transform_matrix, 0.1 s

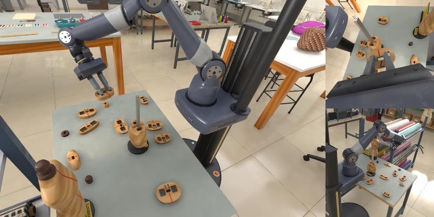R 517 -95 1048, -31 55 -78, 87 49 0, 27. Base. Camera 585 499 1448, -40 -65 -65, -89 45 9
matrix: -0.382 0.870 -0.312 0.517 0.676 0.493 0.548 -0.095 0.630 -0.002 -0.776 1.048; gripper: 0.027
base: 0.000 0.000 0.000

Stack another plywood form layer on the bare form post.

matrix: -0.480 0.777 -0.406 0.502 0.601 0.629 0.493 -0.080 0.639 -0.007 -0.769 1.065; gripper: 0.000
